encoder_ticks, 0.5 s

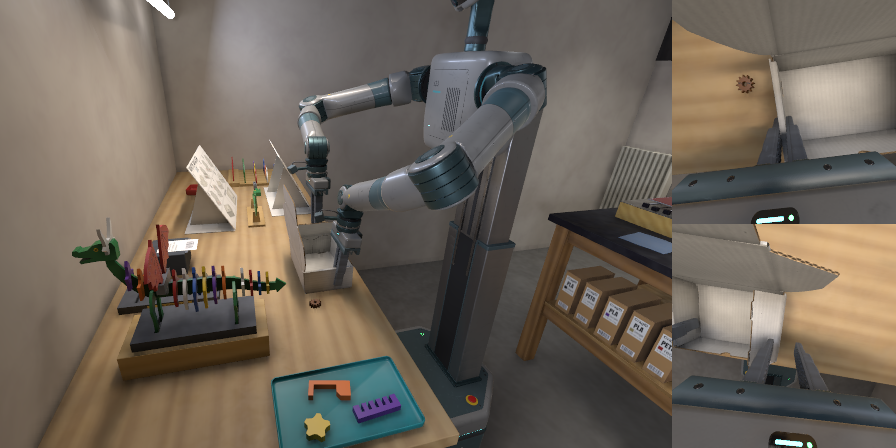R joints 74 28 -100 109 -110 76 -96, 517 -83 997, 0 4 -100, 0 -100 -4, 39. L joints 69 35 -110 110 52 -67 88, 511 157 912, 14 0 -99, 1 -100 0, 9. Torso joints 937. Base. Camera 786 983 1478, -28 -87 -40, -96 29 4
2888,2371,907,3285,798,2911,951,39,2837,2443,797,3300,2643,1284,3049,9,937,0,0,2048

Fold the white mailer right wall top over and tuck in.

2846,2304,876,3232,721,2902,989,50,2835,2441,796,3297,2644,1286,3048,5,937,0,0,2048
